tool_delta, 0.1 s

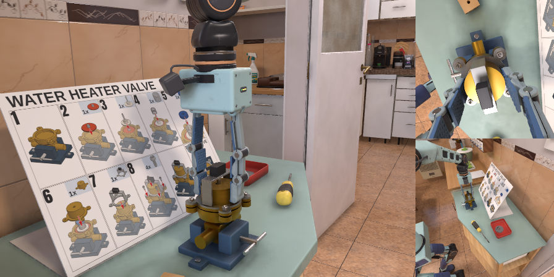R 11 205 543, 0 100 0, -83 1 56, 55. Base. Camera 1157, -1 23 97, 100 3 0

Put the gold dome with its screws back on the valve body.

R500500501500500500516 B500500500
